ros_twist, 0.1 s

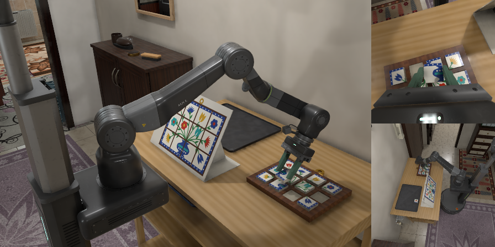R 577 -275 82, -52 9 -85, 19 98 -1, 49. Base. Camera -317 -1002 854, 49 75 -45, 82 -57 -6

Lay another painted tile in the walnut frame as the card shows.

twist: {linear: {x: -0.066, y: -0.141, z: -0.042}, angular: {x: 0.08, y: 0.39, z: 0.47}}
gripper: {position: 0.039}
cmd_vel: {linear: {x: 0.000, y: 0.000}, angular: {z: 0.00}}
